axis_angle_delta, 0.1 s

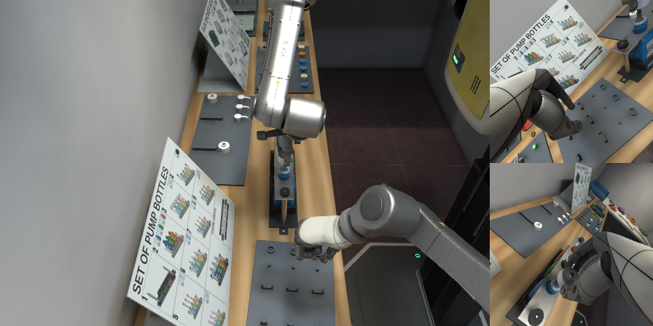R 506 25 1054, 0 -1 -100, 12 -99 1, 30, tips 15 27 134, 26 73 135, 7 74 135, -11 47 60. L 451 291 1013, 0 0 -100, -97 26 0, 12, tips 15 -31 134, 16 -71 136, 7 -47 80, -11 -44 71. Base. Camera 550 769 1760, 6 -71 -70, -100 -4 -4

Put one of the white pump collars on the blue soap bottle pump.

right position: 0.0 0.1 -1.4; rotation: 0.65 -0.76 0.00 0.4; gripper: 1.5; thumb: -0.2 1.1 -0.2; index: -0.1 -0.5 -0.1; middle: 0.0 -0.5 -0.2; ring: 0.0 -0.1 0.1
left position: 0.0 0.0 0.0; gripper: 1.1; thumb: 0.0 0.0 0.0; index: 0.0 0.1 0.0; middle: 0.0 0.0 0.0; ring: 0.0 0.0 0.0
base: 0.0 0.0 0.0
